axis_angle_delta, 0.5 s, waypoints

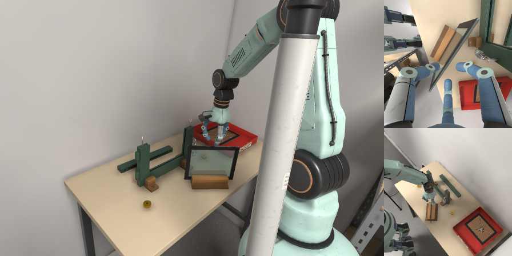R 382 -10 973, 0 0 -100, 93 -37 0, 38, tips 0 -27 147, 23 13 147, -23 14 147. Base. Camera -271 521 1450, 75 -47 -46, -48 -87 11

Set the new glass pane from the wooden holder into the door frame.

position: -0.1 0.1 -2.0; rotation: 0.84 0.41 0.36 0.1; gripper: 2.0; thumb: 0.0 0.6 -0.1; index: -0.6 -0.4 -0.2; middle: 0.6 -0.4 -0.2
base: 0.0 0.0 0.0
